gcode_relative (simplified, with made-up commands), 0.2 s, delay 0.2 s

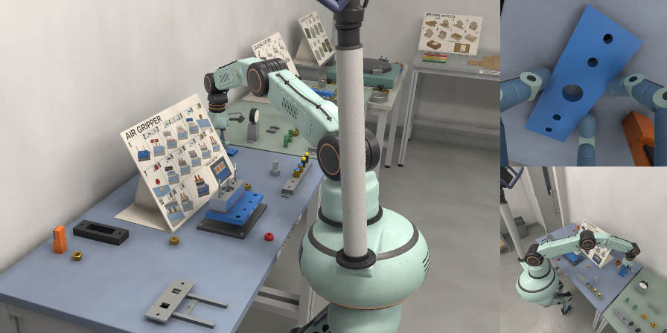R 513 -434 14, 0 0 -100, 1 100 0, 53, tips 0 -42 146, 25 19 144, -24 18 145. Base. Camera -201 1256 768, 30 -86 -41, -94 -34 3

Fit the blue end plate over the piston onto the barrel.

G91 G1 X0.0 Y0.2 Z3.9 A0.0 B0.0 C0.0 S38.4
M100 (index) 1.1 -0.5 0.2
